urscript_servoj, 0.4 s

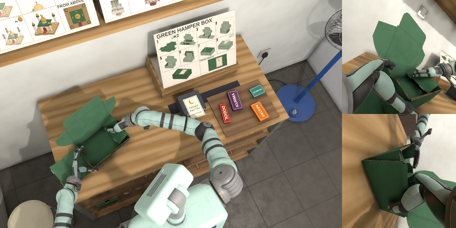R joints 61 29 -53 79 86 -44 -63, 594 27 52, 63 20 -75, -27 96 4, 45, tips 13 15 104, 13 75 104, 1 69 105. L joints 12 50 -24 100 157 -21 -28, 485 191 67, 16 -96 -21, -98 -12 -16, 81, tips 13 25 95, 17 -103 95, 4 -103 97. Torso joints 201. Base. Camera -23 136 1604, 32 -23 -92, -46 -88 6
servoj([1.0671, 0.5081, -0.9192, 1.3717, 1.4933, -0.7722, -1.1069]) # right
rq_move(113) # right
set_thumb([0.013, 0.015, 0.104]) # right
set_index([0.013, 0.075, 0.104]) # right
set_middle([0.001, 0.069, 0.105]) # right
servoj([0.2056, 0.8645, -0.4197, 1.7473, 2.7351, -0.3606, -0.4841]) # left
rq_move(0) # left
set_thumb([0.013, 0.025, 0.095]) # left
set_index([0.017, -0.103, 0.095]) # left
set_middle([0.004, -0.103, 0.097]) # left
set_torso([0.201])
set_base([0.000, 0.000, 0.0000])

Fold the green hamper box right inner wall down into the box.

servoj([1.0765, 0.4963, -0.9325, 1.3362, 1.4892, -0.7891, -1.1042]) # right
rq_move(162) # right
set_index([0.018, 0.065, 0.105]) # right
set_middle([0.004, 0.062, 0.105]) # right
servoj([0.2205, 0.8769, -0.4455, 1.7360, 2.7470, -0.3523, -0.4534]) # left
set_thumb([0.013, 0.024, 0.094]) # left
set_middle([-0.010, -0.096, 0.099]) # left
set_torso([0.199])
set_base([0.000, 0.000, -0.0002])
